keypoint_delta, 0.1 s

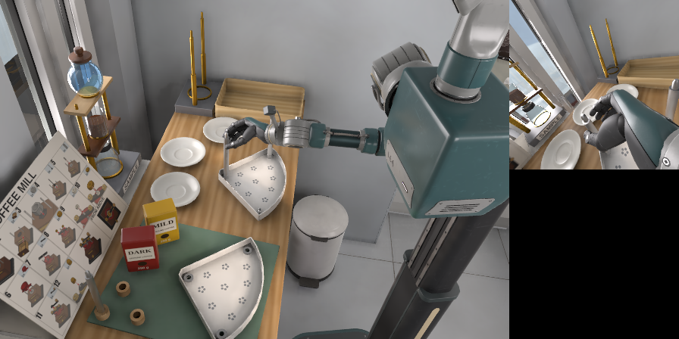R -36 833 1005, -83 54 -15, -17 0 99, 29, tips 15 25 124, 21 69 125, 4 69 125, -13 69 121, -28 72 109. Base. Camera 993, 4 69 73, 100 -5 0

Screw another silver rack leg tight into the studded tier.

R500500500500500505501500495t500505500i500496500m500496500r500495500l500495500
